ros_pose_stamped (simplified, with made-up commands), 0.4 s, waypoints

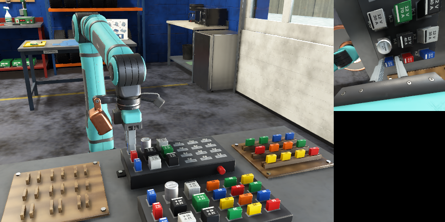R 498 80 54, 0 0 -100, 100 7 0, 30. Camera 1283 1 460, -91 22 -36, 23 97 0
pose: {position: {x: 0.4983, y: 0.0805, z: 0.0542}, orientation: {x: 0.683, y: 0.731, z: -0.001, w: 0.000}}
gripper: {position: 0.0296}

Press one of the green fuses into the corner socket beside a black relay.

pose: {position: {x: 0.4981, y: 0.0842, z: 0.0830}, orientation: {x: 0.683, y: 0.731, z: -0.001, w: 0.000}}
